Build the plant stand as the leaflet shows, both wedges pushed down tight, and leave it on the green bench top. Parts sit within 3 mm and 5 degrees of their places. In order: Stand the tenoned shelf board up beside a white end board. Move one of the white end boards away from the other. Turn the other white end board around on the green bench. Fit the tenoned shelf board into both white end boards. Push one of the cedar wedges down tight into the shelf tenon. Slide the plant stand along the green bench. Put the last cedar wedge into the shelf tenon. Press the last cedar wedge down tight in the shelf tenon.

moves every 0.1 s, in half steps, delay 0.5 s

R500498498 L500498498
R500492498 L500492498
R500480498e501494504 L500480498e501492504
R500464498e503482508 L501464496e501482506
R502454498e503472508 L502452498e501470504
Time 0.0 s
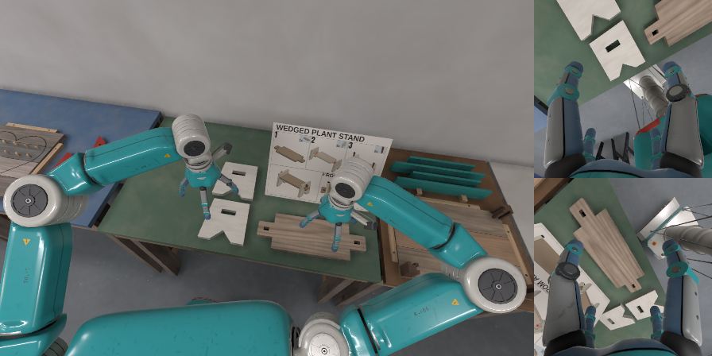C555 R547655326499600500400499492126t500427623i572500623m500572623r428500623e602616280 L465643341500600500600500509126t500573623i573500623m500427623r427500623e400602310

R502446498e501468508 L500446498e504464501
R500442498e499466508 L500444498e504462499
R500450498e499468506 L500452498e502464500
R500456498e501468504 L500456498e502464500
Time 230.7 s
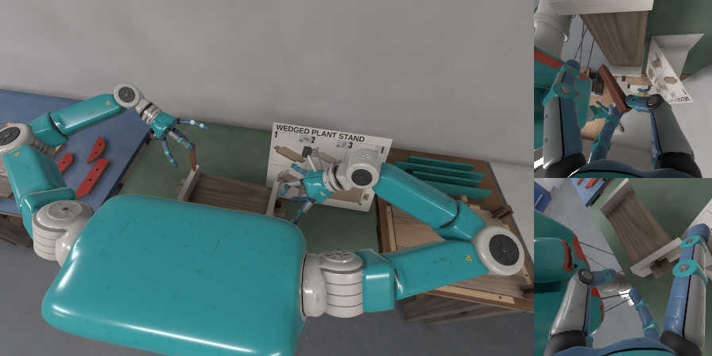C555 R520643339432573510572569495029t500478623i595500610m500521623r407500611e615620295 L445641381574558466486564576005t500513622i576500621m500495623r424500621e346621359

hold
hold
hold
L500498500
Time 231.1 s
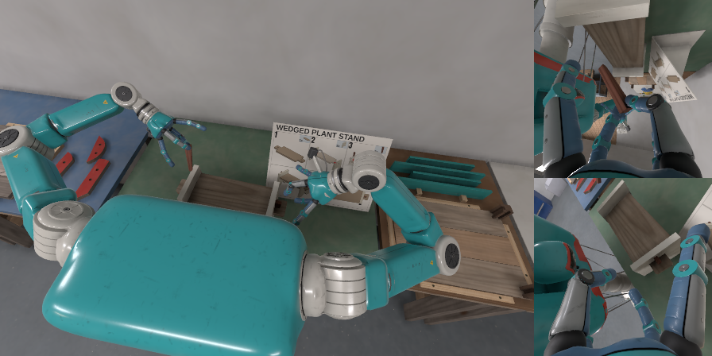C555 R522643339431572511571570490029t500478623i595500610m500521623r407500611e607649303 L442642381573558464490562578005t500513622i576500621m500495623r424500621e345622358

L501498502
hold
hold
hold
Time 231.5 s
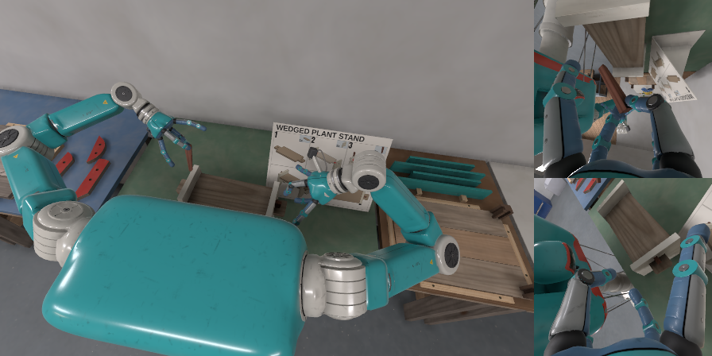C555 R522643339431572511571570491029t500478623i595500610m500521623r407500611e608648303 L442642381573558464490562578005t500513622i576500621m500495623r424500621e345622358

L486508497506506498500
L473520498511514495500
L461530501515518494500
L455536502517522493500
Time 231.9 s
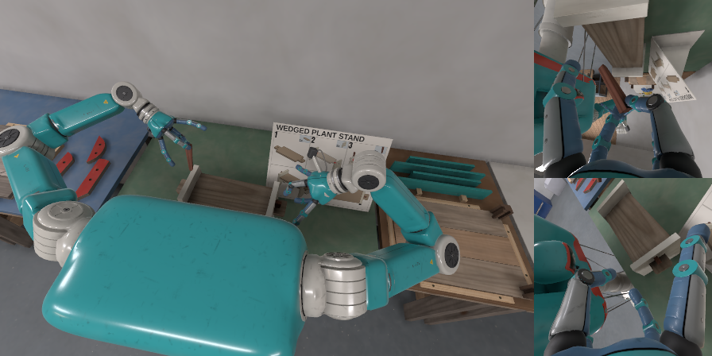C555 R522643339431572511571570491029t500478623i595500610m500521623r407500611e608648303 L443642382573558464490562578005t500513622i576500621m500495623r424500621e346623358

L452538500517524493500
L454540500517524493500
L462546498515522494500
L475550497511518495500
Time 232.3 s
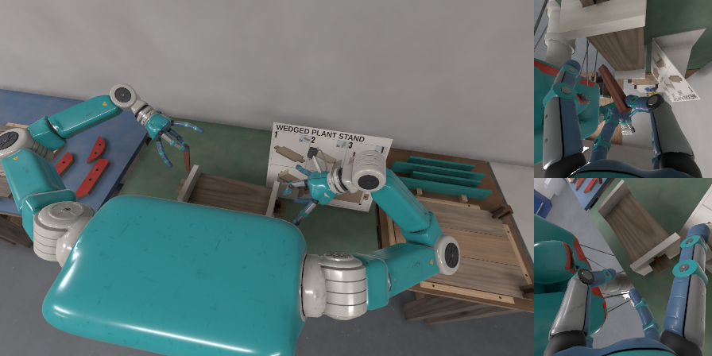C555 R522643339431572511571570491029t500478623i595500610m500521623r407500611e608648303 L438646382572558462498556583005t500513622i576500621m500495623r424500621e344625356

L493548499506510498500
L506540498
L507526497
L504510498
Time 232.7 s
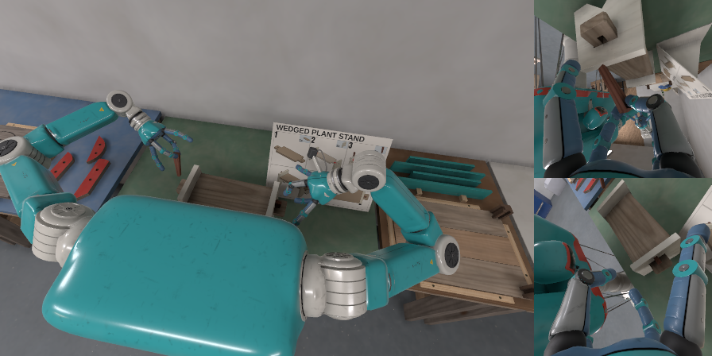C555 R522643339431572511571570491029t500478623i595500610m500521623r407500611e608648303 L428655382568559457516546588005t500513622i576500621m500495623r424500621e341629353

L502500499500500500500
hold
hold
hold
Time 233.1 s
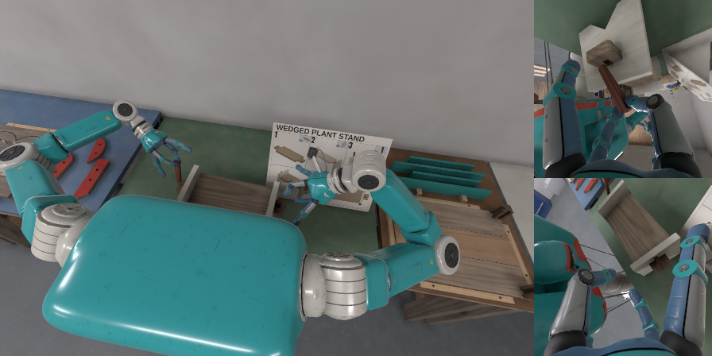C555 R522643339431572511571570491029t500478623i595500610m500521623r407500611e608648303 L428665382567559455520543588005t500513622i576500621m500495623r424500621e342634353

L512500488498494496500
L522506480495490493500
L518510486
L508510499499498498500
